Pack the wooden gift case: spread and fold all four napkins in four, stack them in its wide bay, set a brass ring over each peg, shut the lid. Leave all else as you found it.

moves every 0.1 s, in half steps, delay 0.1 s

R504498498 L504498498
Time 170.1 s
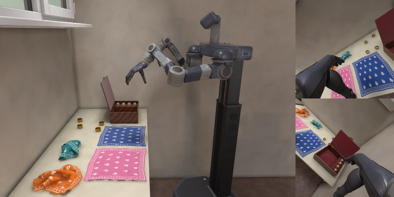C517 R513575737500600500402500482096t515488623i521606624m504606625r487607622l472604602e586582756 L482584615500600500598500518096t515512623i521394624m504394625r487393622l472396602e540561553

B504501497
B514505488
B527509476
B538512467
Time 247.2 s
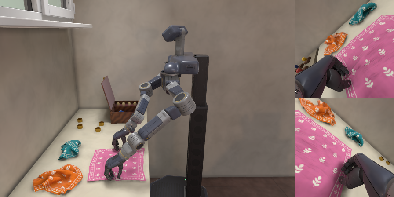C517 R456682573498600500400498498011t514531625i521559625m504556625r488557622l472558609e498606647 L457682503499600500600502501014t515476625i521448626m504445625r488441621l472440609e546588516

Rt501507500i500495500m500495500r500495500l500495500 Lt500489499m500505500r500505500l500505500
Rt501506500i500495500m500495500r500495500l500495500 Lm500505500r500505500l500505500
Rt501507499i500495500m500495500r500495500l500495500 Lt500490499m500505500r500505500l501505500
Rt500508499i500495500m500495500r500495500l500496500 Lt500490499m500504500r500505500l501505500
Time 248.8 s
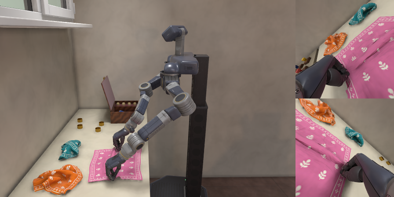C517 R455682573498600500400498498000t514548624i522550625m504547625r487547622l472549609e498606647 L456682503498600500600502501000t514456623i522452625m503454625r488453622l472451609e546589516

R502498504i496476487 L503500501
R502494504 L503496501
R501488502 L503490501
R503484501 L503484501
R504480503 L504478503
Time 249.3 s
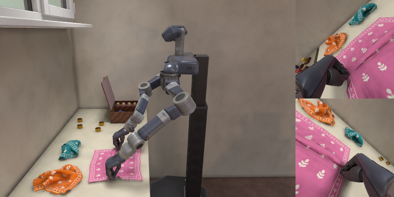C517 R455681573498600500400498498000t514548624i522550626m504547625r487547622l472549609e497605648 L456681503498600500600502501000t513454622i522452625m503454625r488453622l472451609e546587516

R502476504 L504476503m503510494
R502478504t501495501i499500500m500504501r500504500l501504500 L501478502
R503482501 L501482502
R501486502m500503500 L501486502
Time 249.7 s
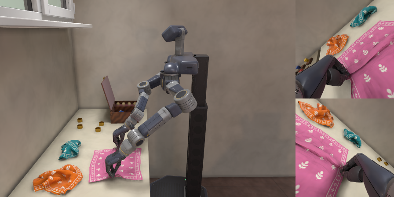C517 R455676573498600500400498498000t514545624i522552626m504548625r487550622l473552609e495604649 L457677503498600500600502501000t513454622i522452625m503454625r488453622l472451609e547584516

R503490501t500499499l500501500 L503490501
R504494503t500503498i500496498
Rt500502499i500497499
Rt500501499m499502501
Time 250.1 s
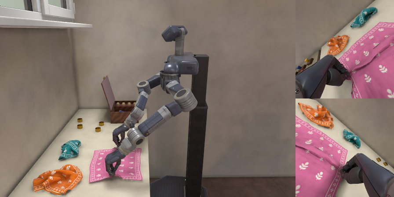C517 R455675573498600500400498498000t515545623i522552626m504549624r487551622l473553609e494603649 L457675503498600500600502501000t513454622i522452625m503454625r488453622l472451609e547583516

Rt500502499
Rt500501499
hold
R502500504
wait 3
R500500500t500499500i500501500m500503501r500503500l499503500
R497502499t500486501i501513502m499511501r500509501l498512502
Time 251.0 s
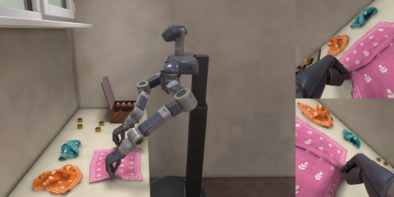C517 R455675573498600500400498498000t514544623i522552626m503550625r487551622l473553609e495603649 L457676503498600500600502501000t513454622i522452625m503454625r488453622l472451609e547583516

R494504497499500498500t500473501i501526501m499523501r500521501l499523501
R491504496t500470501i500526500m500527500r500524500l500525500
R491504496t500479500i499518499r500517499
R491502496500500500500i499508498m501510499r500510499l501510498
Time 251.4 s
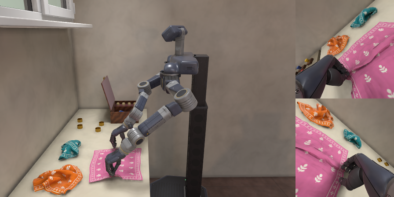C517 R453677572499600500400499498042t514518624i523576627m502574626r487573622l471577610e496603647 L457676503498600500600502501000t513454622i522452625m503454625r488453622l472451609e547583516

R491502496t501497500i499503499r500506500l501504499
R494502497499500498500t501500500r500504500
hold
Ri499499500m501500500
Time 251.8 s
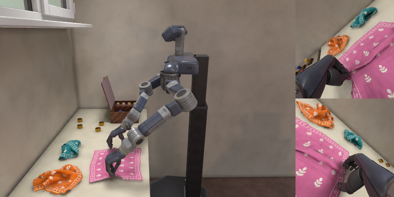C517 R451678571501600500400501498053t514512624i522581626m503580625r487581622l472583609e499603645 L457676503498600500600502501000t513454622i522452625m503454625r488453622l472451609e547583516

hold
hold
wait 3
R503502501
R503506501
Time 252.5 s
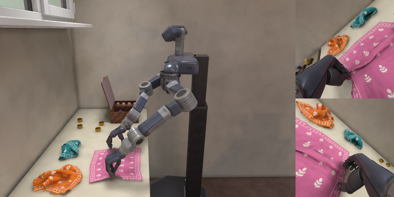C517 R451678570500600500400500498052t515513624i521580626m504580625r487581622l472583609e499604645 L457676503498600500600502501000t513454622i522452625m503454625r488453622l472451609e547583516

R504510503
R502512504
R502514504
R502514504
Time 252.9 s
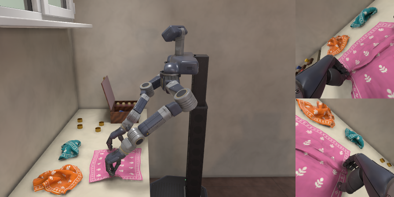C517 R451681570500600500400500498052t515513624i521580626m504580625r487581622l472583609e501605644 L457676503498600500600502501000t513454622i522452625m503454625r488453622l472451609e547583516

R504512503
R504508503
hold
R504504503 L501498502
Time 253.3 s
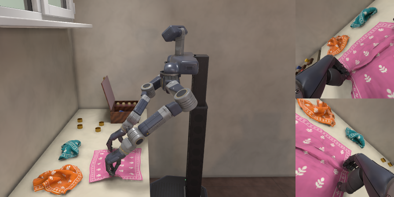C517 R451682570500600500400500498052t515513624i521580626m504580625r487581622l472583609e502606643 L457675503498600500600502501000t513454622i522452625m503454625r488453622l472451609e547583516

Rm500501500
Ri501501499
Rt500505500i501496499m500496500r500496500l500496500
Ri501495500r500495500l500495500
Rr500495500l500495500
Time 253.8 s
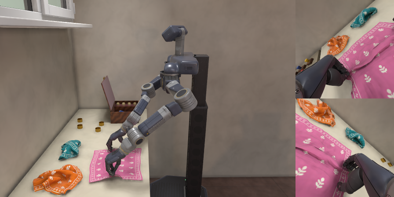C517 R451682570500600500400500498050t514514624i521578625m504579625r487579622l472581609e502606642 L457675503498600500600502501000t513454622i522452625m503454625r488453622l472451609e547583516

Rt501505500i500496500m500496500r500495500l500495500
Rt501504500i500495500m500496500r500495500l500495500
Rt500504500m500496500r500495500l500495500
Rt501504500i500496500m500496500r500495500l500495500
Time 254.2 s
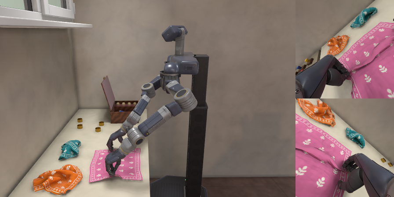C517 R451682570500600500400500498041t515517624i521573625m504574625r487573622l472574609e502606642 L457675503498600500600502501000t513454622i522452625m503454625r488453622l472451609e547583516

Rt500505500i500496500m500496500r500495500l500495500
Ri500495500m500496500r500495500l500495500
Rt500505500m500496500r500495500l500495500
Rt500505500i500495500m500496500r500495500l500495500
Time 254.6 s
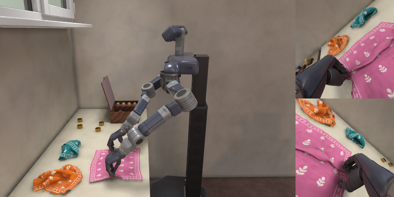C517 R451682570500600499400500498034t515521624i521570625m504569625r487567622l472568609e502606642 L457675503498600500600502501000t513454622i522452625m503454625r488453622l472451609e547583516

Rt500505500i500495500m500496500r500495500l500495500
Rt501506500i500495500m500496500r500495500l500495500
Rt501506500i500495500m500496500r500494500l500495500
Rt500506500i500495500m500496501r500494500l500495500
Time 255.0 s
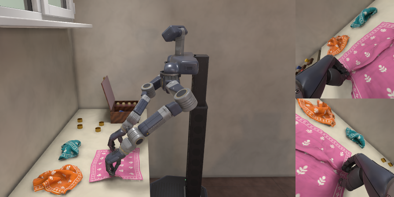C517 R451682570500600499400500498025t515525625i521565625m504564625r487561622l472562609e502605642 L457675503498600500600502501000t513454622i522452625m503454625r488453622l472451609e547583516

Rt500506500i500494500m500496501r500494500l500495500
Rt500507500i500494500m500495500r500494500l501495500
Rt500507500i500494500m500494500r500494500l501495500
Rt500507500i500494500m500494500r500494500l500495500
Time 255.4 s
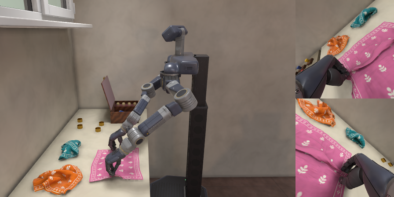C517 R451682570500600499400500498014t515530625i521559626m504559626r487553622l472556609e502605642 L457675503498600500600502501000t513454622i522452625m503454625r488453622l472451609e547583516

Rt501508499i500494500m500495500r500495500l500495500
Rt501509499i500493499m500494499l500495500
Rt501509499i500493499m500494500 L501498502
Rt500508500i499494499m500495500
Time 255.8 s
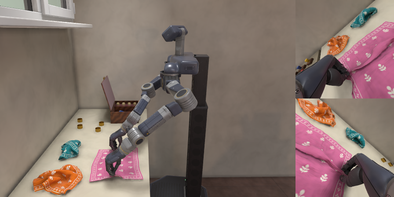C517 R451682570501600499400501498002t515535625i522552626m504552625r487548622l472550609e502605642 L457675503498600500600502501000t513454622i522452625m503454625r488453622l472451609e547583516

Rt501502499i499495499m500494500
Rt502520493i498490496m500495497
Rt504535484i498483492m501490494
Rt506546475i497477488m501488492
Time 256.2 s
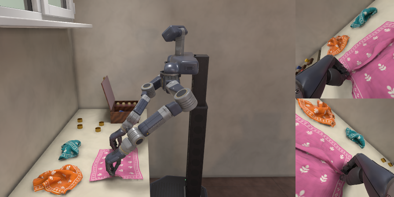C517 R451682570500600499400500498000t514535626i521549625m504550626r487547622l472549609e502605642 L457675503498600500600502501000t513454622i522452625m503454625r488453622l472451609e547583516

Rm501487493
hold
hold
hold
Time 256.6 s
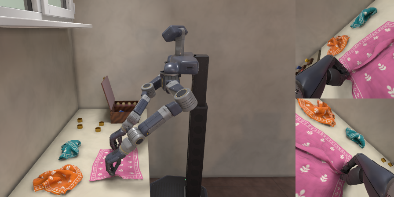C517 R451682570500600500400500498000t515537625i522549625m507551626r487547622l472549609e502605642 L457675503498600500600502501000t513454622i522452625m503454625r488453622l472451609e547583516

R503496505 L501490502
R503486505 L501478502
R502468504 L502466504
R503452505 L504456503
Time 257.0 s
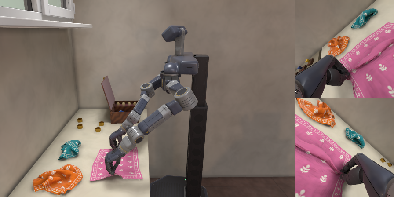C517 R451679570500600500400500498000t515537625i522549625m508551626r487547622l472549609e500604644 L456672503498600500600502501000t513454622i522452625m503454625r488453622l472451609e548580516

R503440505e472470515 L504446503e503456501
R503436505e474466511 L503438505
R503434505 L500438509
R502436508 L500440509
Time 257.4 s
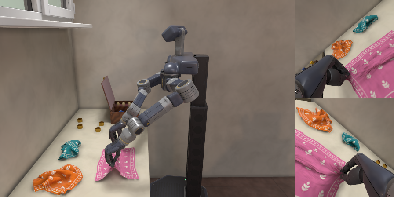C517 R451666571500600500400500498000t515537625i522549625m508551626r487547622l472549609e493598648 L457659504498600500600502501000t513454622i522452625m503454625r488453622l472451609e549569517

R500436509501500502500 L499438512
R501434511 L499440514501500502500
R501436515499500503500 L498446517
R500442518499500503500e481470515 L500466513
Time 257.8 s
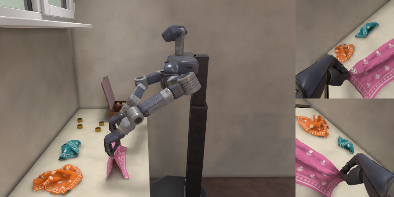C517 R451652573499600500400499498000t515537625i522549625m508551626r487547622l472549609e488593653 L456647506497600500600503501000t513454622i522452625m503454625r488453622l472451609e551561519

R499464512
hold
R503498501
hold
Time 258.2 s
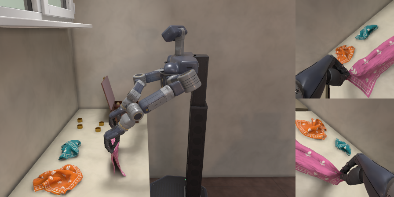C517 R450648574498600500400498498000t515537625i522549625m508551626r487547622l472549609e487590654 L456646507497600500600503501000t513454622i522452625m503454625r488453622l472451609e551560519

L502498504
hold
R502500504
hold
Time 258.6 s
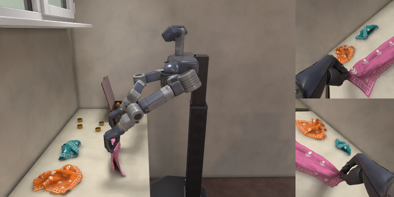C517 R450648574498600500400498498000t515537625i522549625m508551626r487547622l472549609e487590654 L456645507497600500600503501000t513454622i522452625m503454625r488453622l472451609e551560519

hold
hold
hold
hold
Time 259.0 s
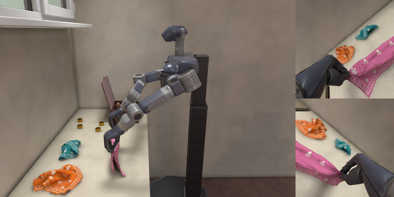C517 R450648574498600500400498498000t515537625i522549625m508551626r487547622l472549609e487590654 L456646507497600500600503501000t513454622i522452625m503454625r488453622l472451609e551560519

hold
hold
hold
hold
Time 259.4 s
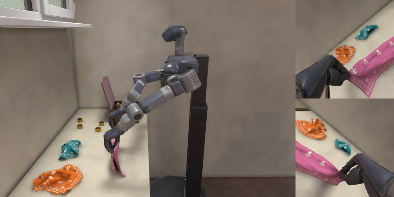C517 R450648574498600500400498498000t515537625i522549625m508551626r487547622l472549609e487590654 L456646507497600500600503501000t513454622i522452625m503454625r488453622l472451609e551560519

hold
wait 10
R496498505 L495498503e490498498
R488496507501500502500 L487498505499500503500e483494498
R478496510 L478498510e473496496
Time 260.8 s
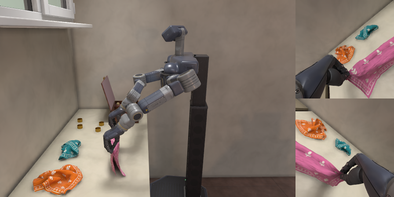C517 R449648575498600500400498498000t515537625i522549625m508551626r487547622l472549609e487590654 L454646507497600500600503501000t513453622i522452625m503454625r488453622l472451609e549559519

R471496513500500504500 L471498513499498503500e470498495
R463494520 L464498517
R460494523500500504500 L460496519499500503500
R462494527 L460496523499500503500
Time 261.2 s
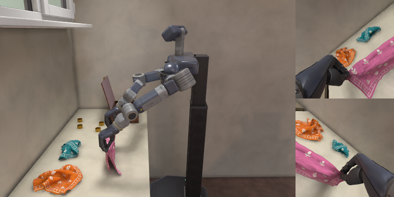C517 R441647578495600500400495498000t515537625i522549625m508551626r487547622l472549609e485589657 L446646510495600500600505502000t513453622i522452625m503454625r488453622l472451609e542558518

R463494529499500503500 L462496527499500503500e467504497
R465494532 L465494532499500503500e471508497
R469494535499500503500 L468494533e470506498
R472494533 L472492533499500503500e472504499
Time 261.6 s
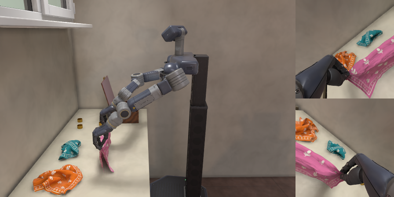C517 R432646585494600500400494499000t515537625i522549625m508551626r487547622l472549609e482589662 L437645517494600500600506502000t513453622i522452625m503454625r488453622l472451609e535558518

R478494530 L478492530e481506499
R485496524501500502500 L485494524
R492496518 L491496516
hold
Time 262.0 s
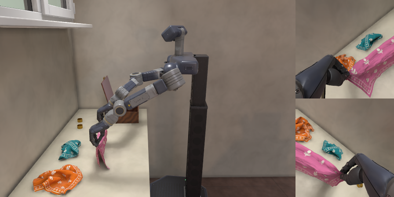C517 R428645590493600500400493498000t515537625i522549625m508551626r487547622l472549609e480589667 L433644521493600499600507502000t513453622i522452625m503454625r488453622l472451609e532557518

L502498504
hold
hold
L502498504e504516495
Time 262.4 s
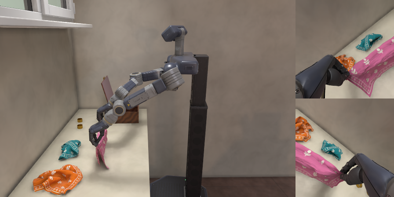C517 R428645590493600500400493498000t515537625i522549625m508551626r487547622l472549609e480589667 L433644522493600499600507502000t513453622i522452625m503454625r488453622l472451609e531557518

Le515538490
Le522560486
Le525574487
Le527580490
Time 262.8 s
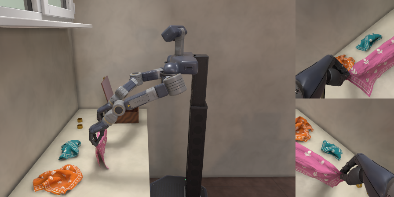C517 R428645590493600500400493498000t515537625i522549625m508551626r487547622l472549609e480589667 L433644522493600499600507502000t513453622i522452625m503454625r488453622l472451609e536568516

Re502502499 Le522588495
Le516590500
Le513594507
Le505594513
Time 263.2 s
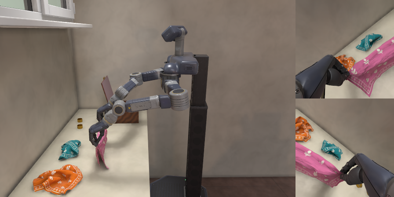C517 R428645590493600500400493498000t515537625i522549625m508551626r487547622l472549609e480589667 L433644522493600500600507502000t513453622i522452625m503454625r488453622l472451609e541587516

Le499592519
L501498502e493590524
Le487588530
Le482584534
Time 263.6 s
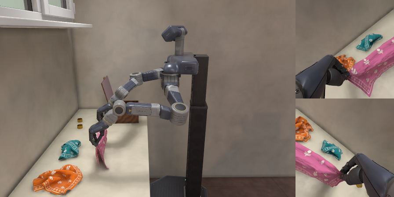C517 R428645590493600500400493498000t515537625i522549625m508551626r487547622l472549609e480589667 L433644522493600500600507502000t513453622i522452625m503454625r488453622l472451609e540607521

Le479574536
hold
hold
hold
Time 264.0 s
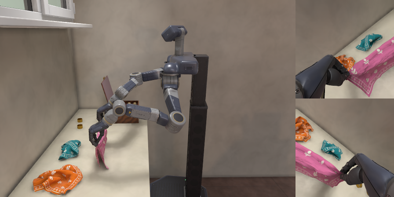C517 R428645590493600500400493498000t515537625i522549625m508551626r487547622l472549609e480589667 L433644522493600499600507502000t513453622i522452625m503454625r488453622l472451609e537616526

hold
hold
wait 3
Le490524515
Le478546530
